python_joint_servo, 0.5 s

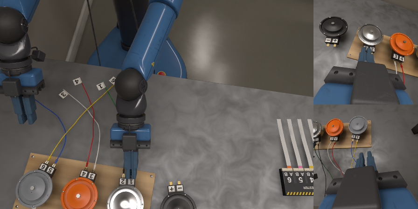R joints -5 -1 110 -3 -68 5, 568 -186 122, 67 0 -74, 0 -100 0, 12. L joints -19 16 71 -27 -37 33, 685 73 60, 82 1 -57, 1 -100 0, 4. Torso joints 761. Camera 774 140 775, -36 -1 -93, -3 100 0
right.servo_j([-0.085, -0.010, 1.927, -0.060, -1.188, 0.083])
right.gripper.move(0.012)
left.servo_j([-0.326, 0.276, 1.247, -0.467, -0.641, 0.579])
left.gripper.move(0.004)
torso.move(0.761)

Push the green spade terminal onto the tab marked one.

right.servo_j([-0.087, -0.014, 1.934, -0.060, -1.190, 0.084])
left.servo_j([-0.335, 0.237, 1.296, -0.501, -0.629, 0.609])
